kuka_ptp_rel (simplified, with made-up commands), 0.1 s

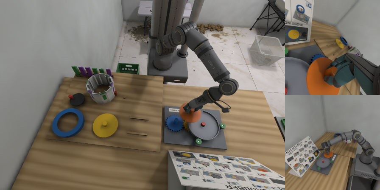R joints -22 32 13 76 -40 90 119, 495 138 957, -1 -1 -100, 18 -98 1, 16, tips 13 22 104, 20 52 105, 5 51 105. Torso joints 479. Base. Camera 830 -87 1621, -53 -4 -85, -8 100 0

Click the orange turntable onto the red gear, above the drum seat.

PTP_REL {A1 -1.39, A2 2.58, A3 0.36, A4 -3.60, A5 -1.31, A6 -0.41, A7 -2.62}
GRIP(2.0)
